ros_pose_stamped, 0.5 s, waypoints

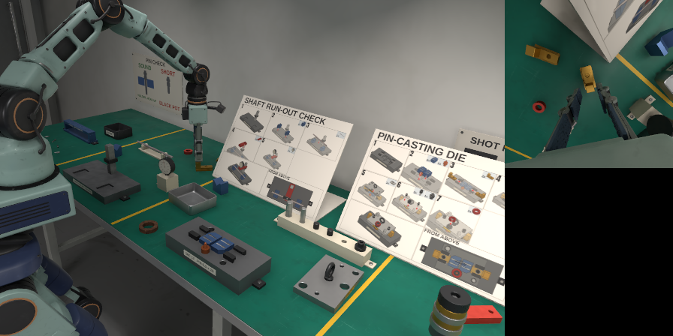R 601 148 64, 0 -1 -100, -49 -87 0, 36. Base. Camera -123 -914 601, 62 66 -42, 75 -67 5
pose: {position: {x: 0.6013, y: 0.1482, z: 0.0635}, orientation: {x: 0.967, y: -0.255, z: 0.003, w: 0.003}}
gripper: {position: 0.0358}
base: {forward: 0.0000, left: 0.0000, turn_left: 0.000}

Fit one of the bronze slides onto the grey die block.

pose: {position: {x: 0.5997, y: 0.1461, z: 0.0359}, orientation: {x: 0.966, y: -0.259, z: 0.003, w: 0.003}}
gripper: {position: 0.0364}
base: {forward: 0.0000, left: -0.0001, turn_left: 0.000}
